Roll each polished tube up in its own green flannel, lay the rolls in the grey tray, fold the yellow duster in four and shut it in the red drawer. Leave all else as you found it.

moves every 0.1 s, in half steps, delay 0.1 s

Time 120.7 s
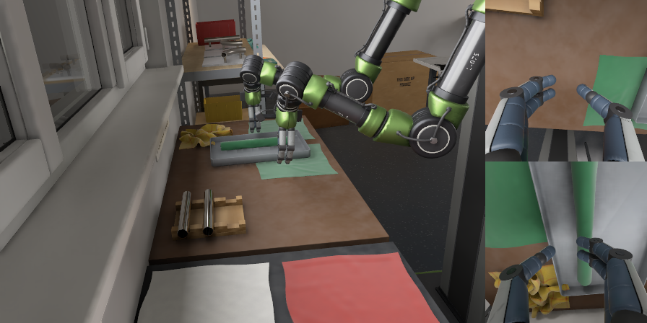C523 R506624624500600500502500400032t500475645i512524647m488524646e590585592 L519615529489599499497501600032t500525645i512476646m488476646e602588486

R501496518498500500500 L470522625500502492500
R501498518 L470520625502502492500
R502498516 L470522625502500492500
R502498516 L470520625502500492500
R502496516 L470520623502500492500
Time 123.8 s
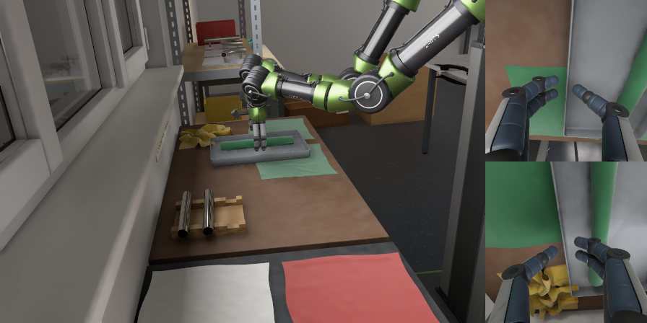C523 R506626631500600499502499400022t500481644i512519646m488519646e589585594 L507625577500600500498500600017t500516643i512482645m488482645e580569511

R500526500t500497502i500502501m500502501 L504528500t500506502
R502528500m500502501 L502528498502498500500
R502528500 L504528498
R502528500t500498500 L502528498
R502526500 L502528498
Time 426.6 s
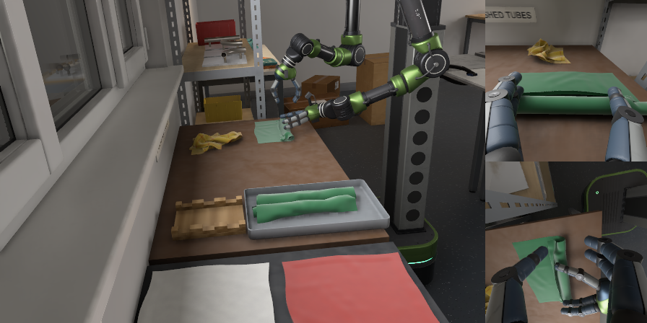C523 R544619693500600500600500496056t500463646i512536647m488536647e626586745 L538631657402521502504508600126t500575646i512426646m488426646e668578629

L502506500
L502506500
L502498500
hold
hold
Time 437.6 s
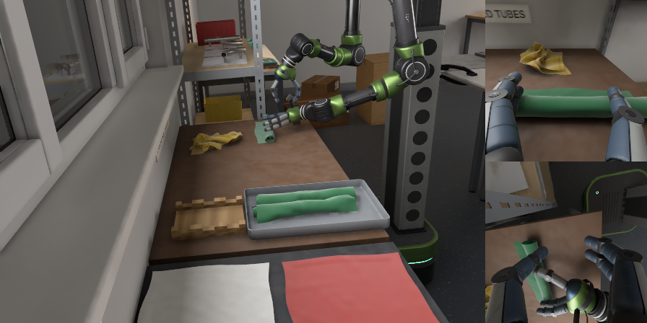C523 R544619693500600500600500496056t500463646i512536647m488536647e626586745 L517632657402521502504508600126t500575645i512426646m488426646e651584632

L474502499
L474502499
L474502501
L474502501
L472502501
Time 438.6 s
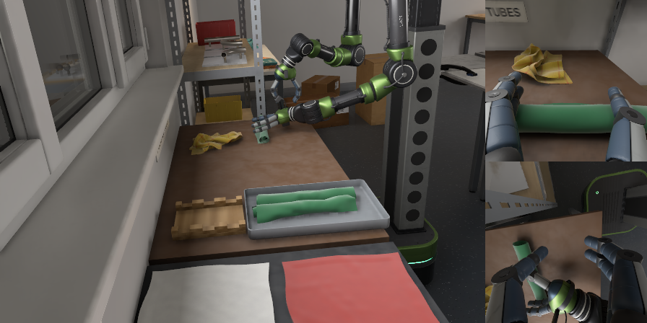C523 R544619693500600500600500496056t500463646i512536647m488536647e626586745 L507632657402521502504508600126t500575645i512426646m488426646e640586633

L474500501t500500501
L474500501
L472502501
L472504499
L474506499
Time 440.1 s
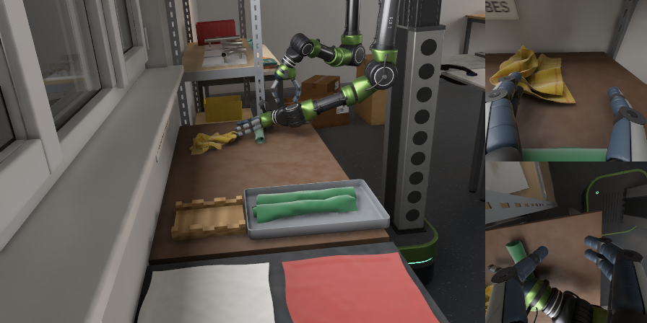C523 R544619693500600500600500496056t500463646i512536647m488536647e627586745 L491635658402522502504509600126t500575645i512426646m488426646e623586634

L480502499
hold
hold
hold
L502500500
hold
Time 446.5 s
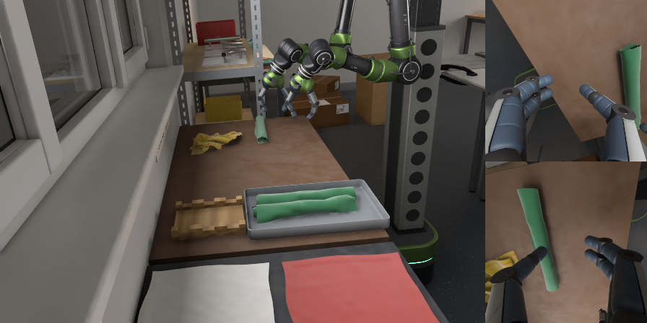C523 R526621666500600501600500496057t500462646i512536647m488536647e605582724 L550616625500600499411500546040t500529645i512472646m488472647e647585638

R419502466
R419502468500498502500
R425502470
R433502474500498502500
R449502479498498502500
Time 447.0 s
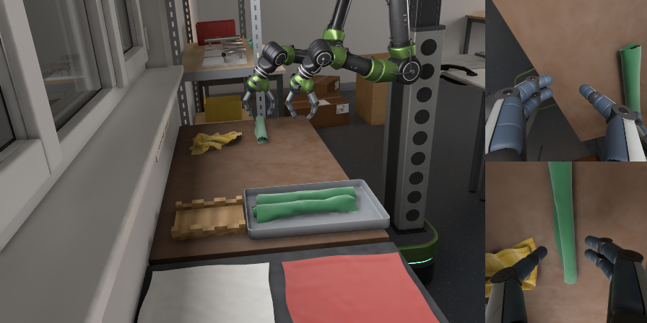C523 R509622659500600501600500498057t500462646i512536647m488536647e593576715 L550616625500600499411500546040t500529645i512472646m488472647e647585638

R464500485
R480500491
hold
hold
hold
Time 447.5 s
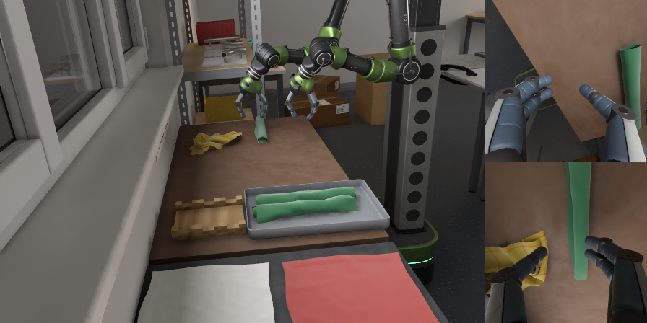C523 R506622657500600500600500498057t500462646i512536647m488536647e589573713 L550616625500600499411500546040t500529645i512472646m488472647e647585638

hold
R502498502500500504500t500501500
R504498502500500508500
R506498502500500518500
R508498502501500526500
R510500502501500536500
R512502502501500542500
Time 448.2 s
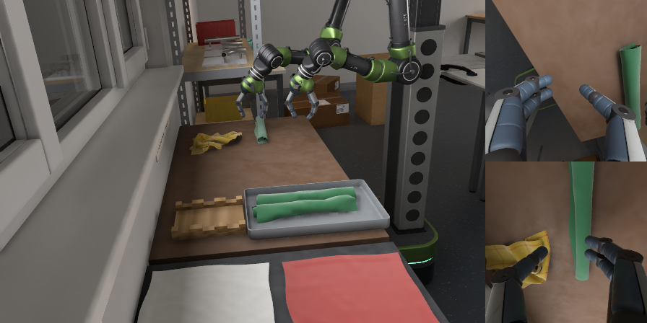C523 R506622657488599500599512498056t500463646i512536647m488536647e594576715 L550616625500600499411500546040t500529645i512472646m488472647e647585638

R512502502501500546500
R512500500501500548500
R512500502501500548500
R512500500501500548500
R514502502501500548500
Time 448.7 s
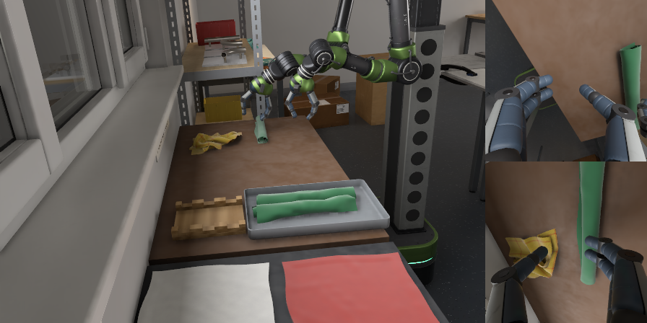C523 R507622658461592501592539498056t500463646i512536647m488536647e605581721 L550616625500600499411500546040t500529645i512472646m488472647e647585638

R514504502501498548500
R514504502501498548500
R512504500501498548500
R510502500501500546500
R510502498501500540500
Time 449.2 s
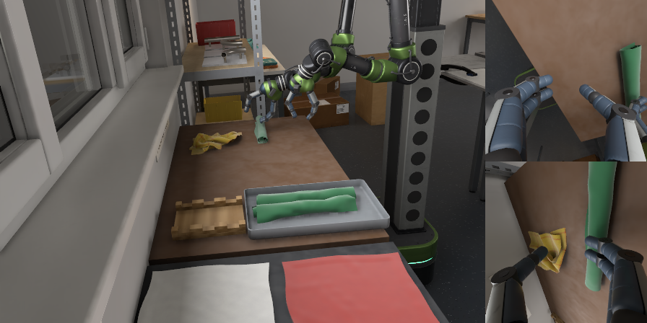C523 R508622658434575501575566499056t500463646i512536647m488536647e611583725 L550616625500600499411500546040t500529645i512472646m488472647e647585638

R508500500501500532500
R506500500499498524500
hold
hold
hold
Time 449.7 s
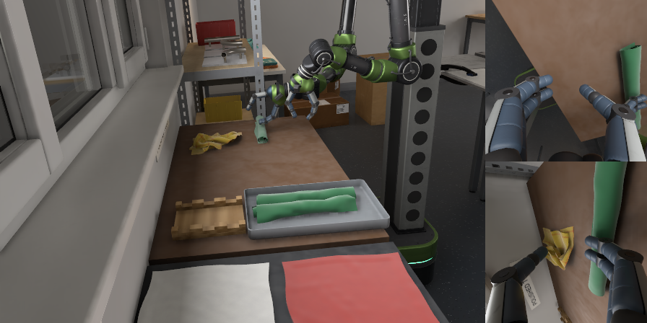C523 R509623658422562501562578499056t500463646i512536647m488536647e613584726 L550616625500600499411500546040t500529645i512472646m488472647e646585638

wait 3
R502500502
R502502502
R502504502
R502504502
R502504500
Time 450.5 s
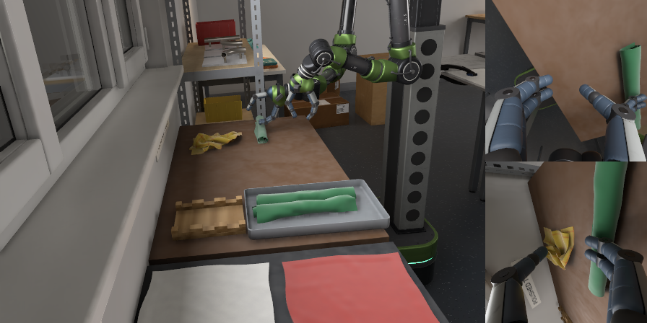C523 R509623658421562501562579499056t500463646i512536647m488536647e613584726 L550616625500600499411500546040t500529645i512472646m488472647e647585638

R502504500
R502506500
R502506502
R502506502
R502504502
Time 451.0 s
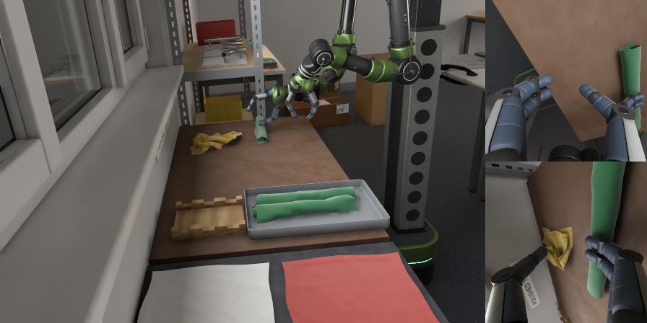C523 R509624658421562501562579499056t500463646i512536647m488536647e613584726 L550616625500600499411500546040t500529645i512472646m488472647e647585638

R502504502
R502504502
R502506502i500499500
R502508500
R502498502i500501500
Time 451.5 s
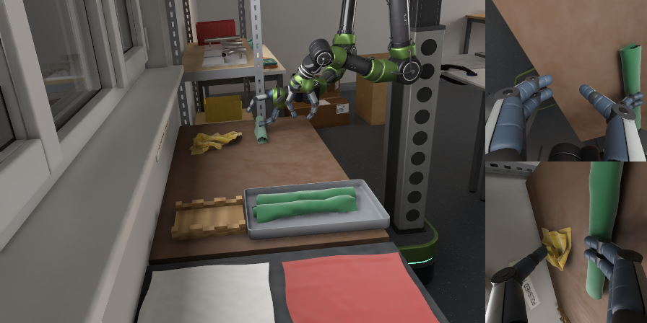C523 R509625658421562501562579499055t500463646i512534646m488534647e612584725 L550616625500600499411500546040t500529645i512472646m488472647e647585638

Rm500503500
Ri500503501
Ri500503501m500503500
Rm500503500
hold
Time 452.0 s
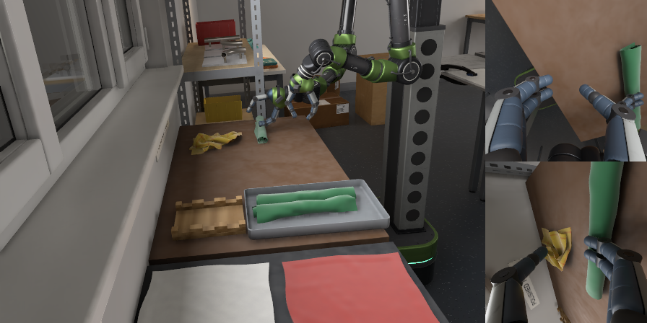C523 R509625658421562501562579499056t500463646i512535647m488536647e613584726 L550616625500600499411500546040t500529645i512472646m488472647e646585638

R498500500i500502500
R490500502
R484502502
R480502501
R478502501i500502500
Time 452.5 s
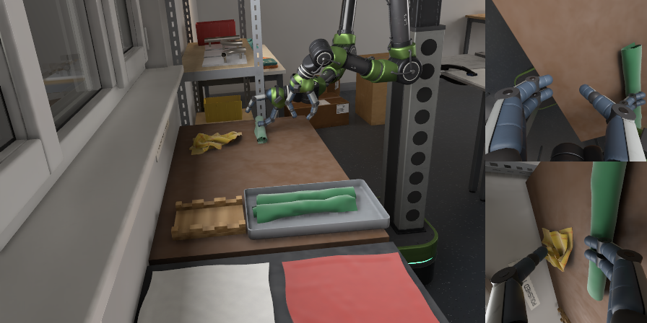C523 R507625658421562501562579499056t500463646i512535647m488535646e612583725 L550616625500600499411500546040t500529645i512472646m488472647e646585638

R478504501i500503500m500503500
R478502501
R476502501
R476502503
R476502503
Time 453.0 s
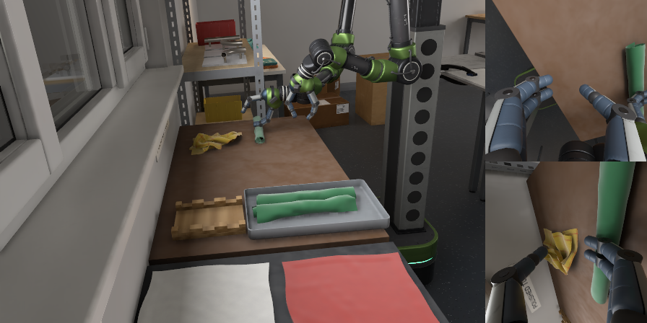C523 R502625658422562501562578499056t500463646i512536647m488535646e609582723 L550616625500600499411500546040t500529645i512472646m488472647e646585638

R476502503m500504500
R476502503i500503500
R474504503
R476504503
R476504503m500503501
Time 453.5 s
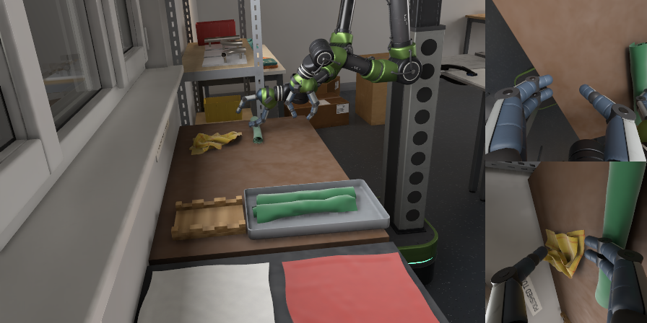C523 R498625658422562501562578499056t500463646i512536647m488536646e606581721 L550616625500600499411500546040t500529645i512472646m488472647e646585638

R478502503
R478502503
R478502503
R478502503
R478504503
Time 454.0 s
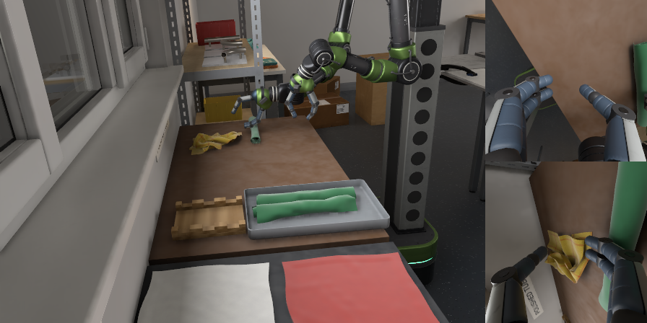C523 R493625658422562501562578499057t500463646i512537647m488537647e603580719 L550616625500600499411500546040t500529645i512472646m488472647e646585638

R478504501
R478502501
R480500501m500500499
Ri500501500m500499499
R494498502i500499500m500498500
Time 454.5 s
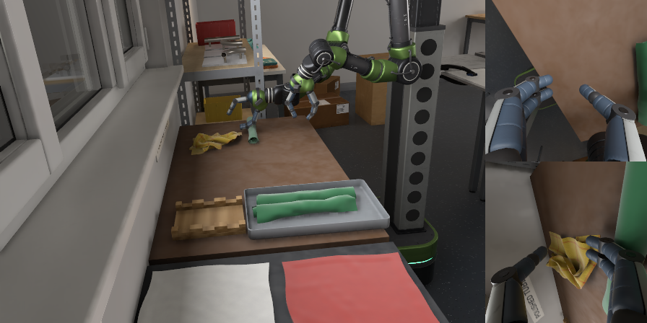C523 R489626658421562501562579499058t500463646i512538647m488538647e600579717 L550616625500600499411500546040t500529645i512472646m488472647e647585638

Ri500498500m500498500
hold
hold
R502496502
R502494502
R502490502
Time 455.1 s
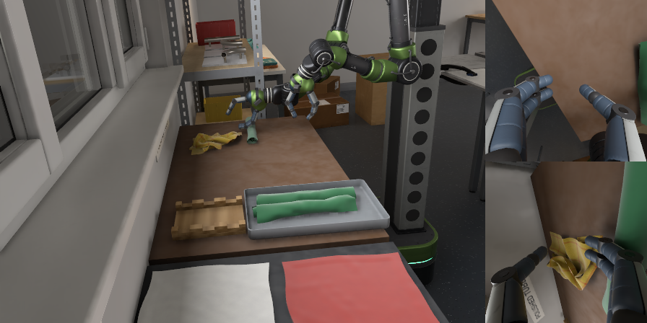C523 R489626658421562501562579499056t500463646i512537647m488536647e600579717 L550616625500600499411500546040t500529645i512472646m488472647e647585638

R502486500
R502480500500500498500
R504478500500500496500
R508480502500500488500
R512484502501502480500
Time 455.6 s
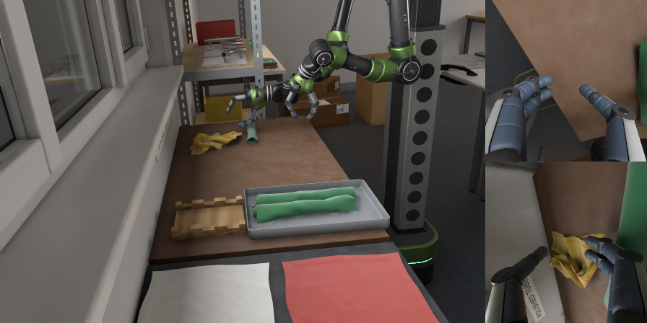C523 R489623658422563501563578499056t500463646i512536647m488536647e601579718 L550616625500600499411500546040t500529645i512472646m488472647e647585638

R516490502501502470500
R520494501499500460500
R524496501499500454500
R526496499499500452500
R526498499499500450500
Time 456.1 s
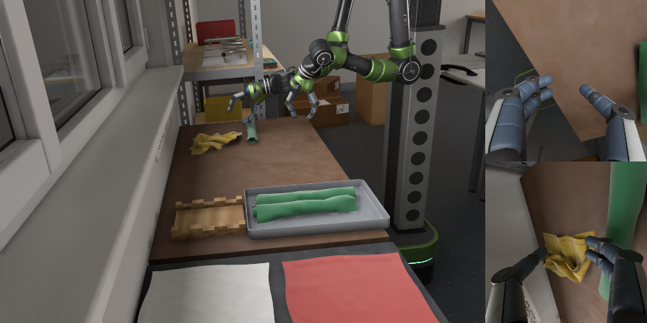C523 R492622658438579502579562499056t500463646i512536647m488536647e600579718 L550616625500600499411500546040t500529645i512472646m488472647e647585638

R526498499499498450500
R526500499499498448500
R528500499499498448500
R526500499499500448500
R526500501497500450500
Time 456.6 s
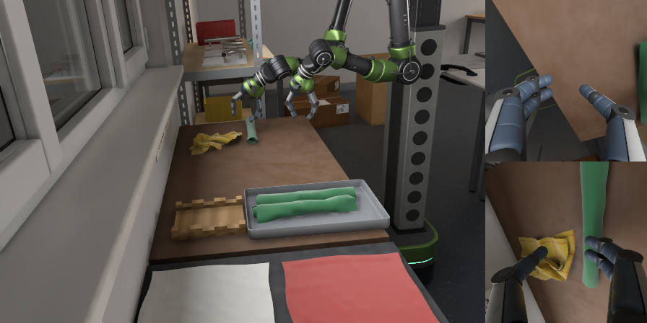C523 R498623658468595501595532499056t500463646i512536647m488536647e595576716 L550616625500600499411500546040t500529645i512472646m488472647e647585638

R524498501499500454500
R522500501499500458500
R516498500499500468500
R514498500499500476500
hold
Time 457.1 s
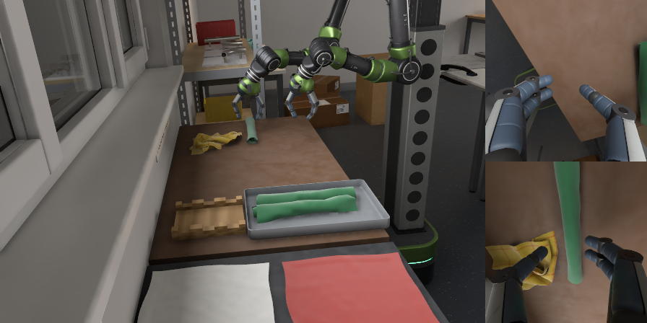C523 R502623658495600501600505499056t500463646i512536647m488536647e588573712 L550616625500600499411500546040t500529645i512472646m488472647e647585638

R506498502
hold
hold
R502502502t500504500i500496500m500496500
R502506502t500508499i500494499m500494499
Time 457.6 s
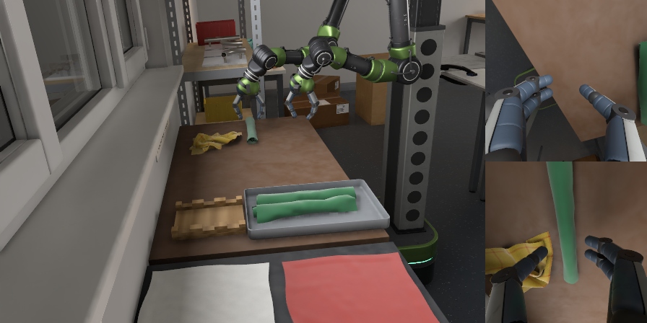C523 R503623658500600500600501498055t500463646i512536647m488536647e587572712 L550616625500600499411500546040t500529645i512472646m488472647e647585638

R504514500500500498500t500503500i500497500m500497500
R506522500500498498500t500509498i500493499m500493499
R506528500t500499500i500500501m500500501
R506532500
R506534502
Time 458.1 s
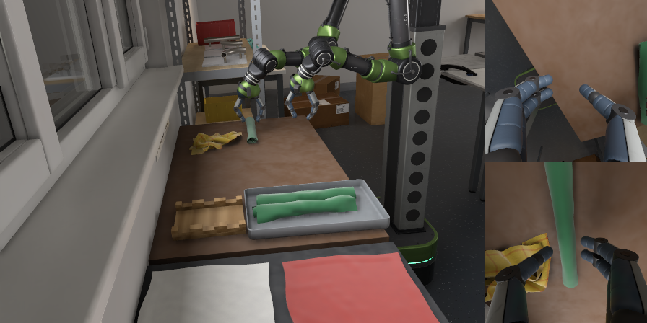C523 R503628657501600501600499499045t500469645i512531647m488531647e587572712 L550616625500600499411500546040t500529645i512472646m488472647e647585638

R506532502i500501500m500501500
R504530502
R502530502
R502526502
R502522502
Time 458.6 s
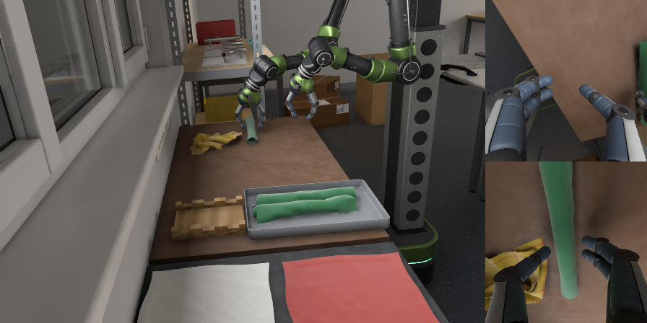C523 R504634658501600501600499499047t500467645i512532647m488532647e588572712 L550616625500600499411500546040t500529645i512472646m488472647e647585638

R502516500
R502512502
hold
hold
hold
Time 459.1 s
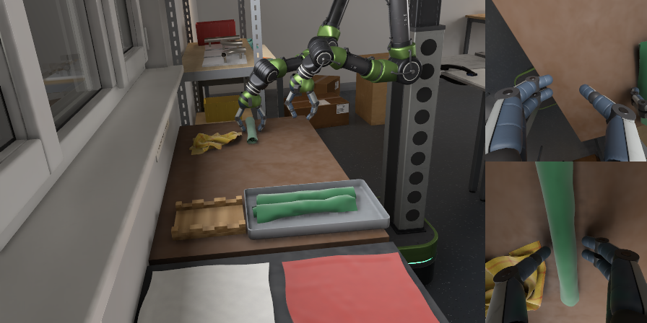C523 R504637658501600501600500499047t500467645i512532647m488532647e588572712 L550616625500600499411500546040t500529645i512472646m488472647e647585638

hold
Rt500504501i500495500m500495500
hold
Rt500505500i500495500m500495500
Rt500506500i500495500m500495500
Rt500506500i500495500m500495500
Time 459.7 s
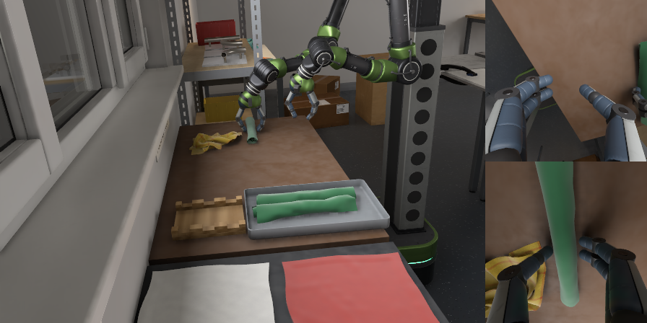C523 R504637658500600501600500499037t500473646i512527647m488526647e588572712 L550616625500600499411500546040t500529645i512472646m488472647e647585638

Rt500505500i500495500m500495500
Rt500506500i500495500m500495500
Rt500506500i500495500m500495500
Rt500506500i500495500m500495500
Rt500502500i500494500m500494500
R502500500t500502499i500493499m500493499
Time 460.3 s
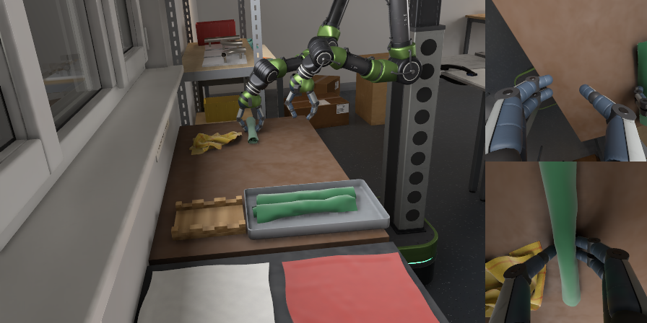C523 R504636658500600500600500499026t500478647i512521648m488521648e588572712 L550616625500600499411500546040t500529645i512472646m488472647e647585638

Ri500493499m500492499
Ri500492499m500492499
Rm500497499
Ri500497499m500496499
Rt500510497i500493497m500492497
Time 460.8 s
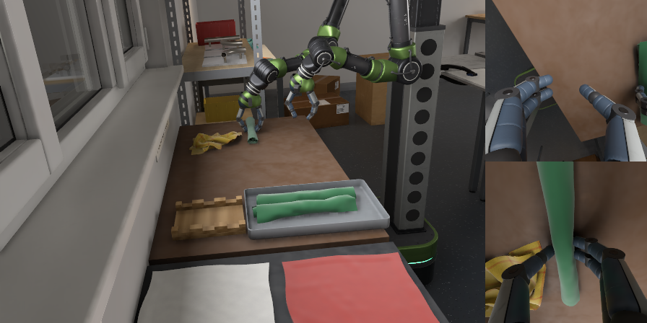C523 R504636657500600501600500499026t500475647i512518648m488518648e587572712 L550616625500600499411500546040t500529645i512472646m488472647e647585638

Rt500516495i500489496m500488496
Rt500519493i500486495m500485495
hold
R502500502
Rt500518494
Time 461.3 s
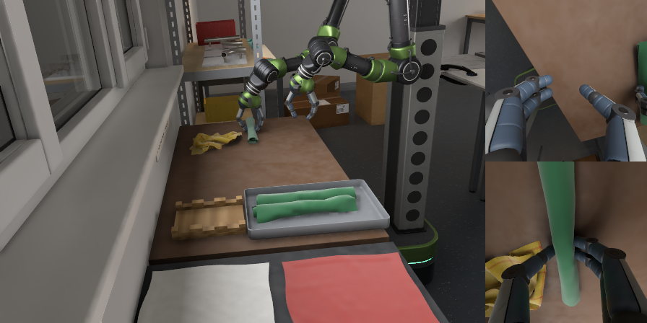C523 R504636657500600500600500499025t500476646i512518648m488519648e587572712 L550616625500600499411500546040t500529645i512472646m488472647e647585638

hold
hold
hold
hold
R502496502
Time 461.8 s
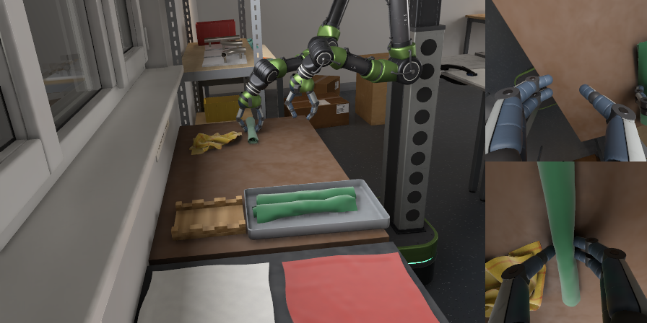C523 R504637657501600500600499499025t500476646i512518648m488519648e587572712 L550616625500600499411500546040t500529645i512472646m488472647e647585638

R502492502
R502484502
R500476502
R502468502
R502464502
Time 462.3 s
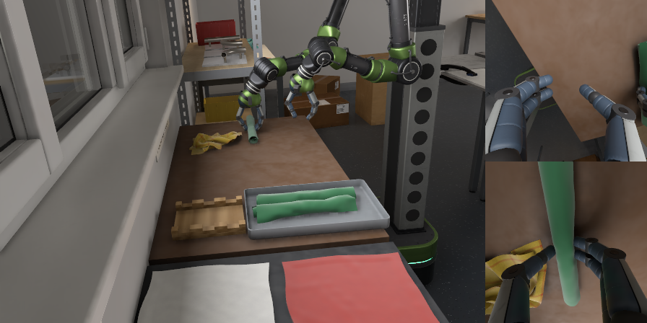C523 R504634658501600501600499499025t500476646i512518648m488519648e588572712 L550616625500600499411500546040t500529645i512472646m488472647e647585638

R502462500
R504462500498502500500
R510464500498506500500
R518466500498514500500
R528470501496522500500
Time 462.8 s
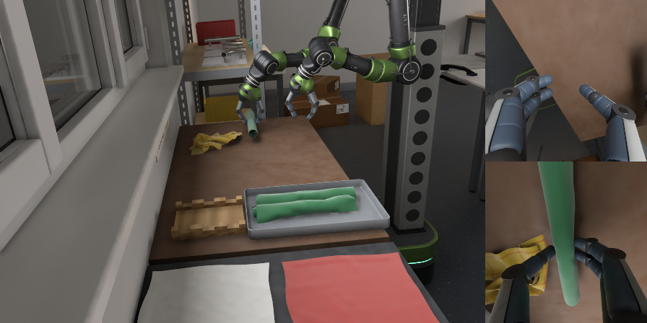C523 R505627657500600499600499495025t500476646i512518648m488519648e589573713 L550616625500600499411500546040t500529645i512472646m488472647e647585638

R536472501496532500500
R546476499494540498500
R550478497494544498500
R552480497492548498500
R552484497492548498500
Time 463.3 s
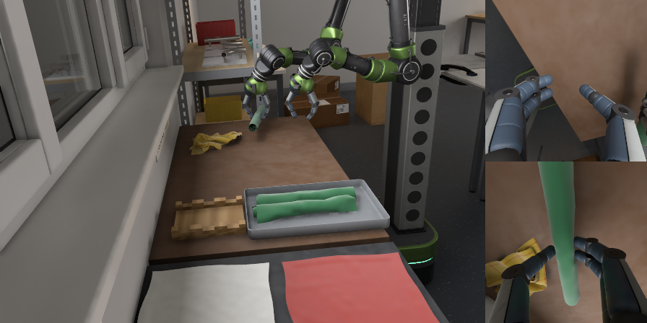C523 R513623657501600496596498472025t500476646i512518648m488519648e593575713 L550616625500600499411500546040t500529645i512472646m488472647e647585638

R550486497492550498500
R546488495492550498500
R542492495492548496500
R536494493492548494500
R532496495492544494500
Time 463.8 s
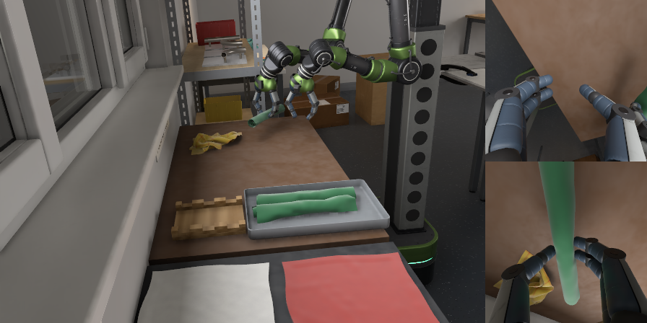C523 R522621655500599489580493440025t500476646i512518648m488519648e596576713 L550616625500600499411500546040t500529645i512472646m488472647e647585638

R526496493494540494500
R522498495494530496500
R516498496496522498500
hold
hold
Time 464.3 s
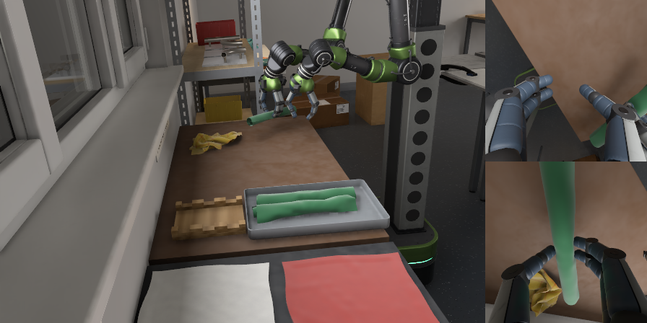C523 R525621654500599486568490428025t500476646i512518648m488519648e596576712 L550616625500600499411500546040t500529645i512472646m488472647e647585638

hold
R502496502500502498500
hold
hold
R502498502500500500500
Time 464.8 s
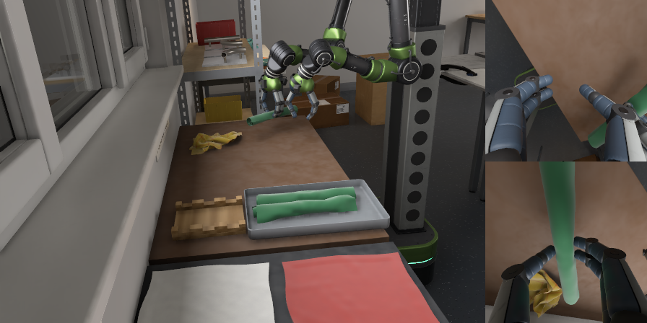C523 R525621654501599486567489427025t500476646i512518648m488519648e595575712 L550616625500600499411500546040t500529645i512472646m488472647e647585638

hold
hold
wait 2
B500501500
B500503500
B500505500
